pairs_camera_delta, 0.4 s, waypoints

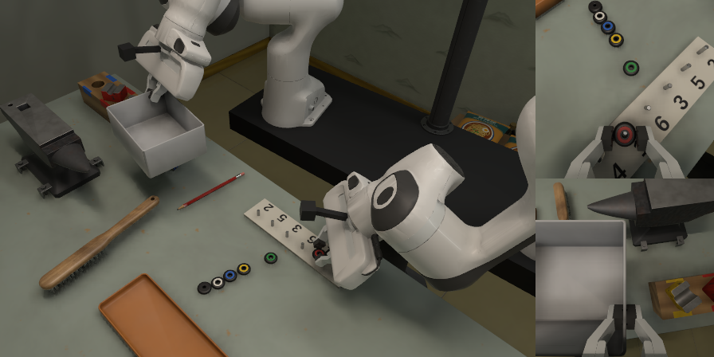R -242 -179 991, -48 83 30, -60 -55 58, 3. L 98 132 860, -63 57 53, -1 -69 72, 24. Camera 729, 0 -72 -69

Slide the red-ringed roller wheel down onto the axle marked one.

R: position x=+0 y=+0 z=+0 rotation rx=-0.3 ry=+0.1 rz=+0.0 grip=-3 | L: position x=+0 y=+3 z=+3 rotation rx=+0.0 ry=+0.1 rz=-0.1 grip=-24
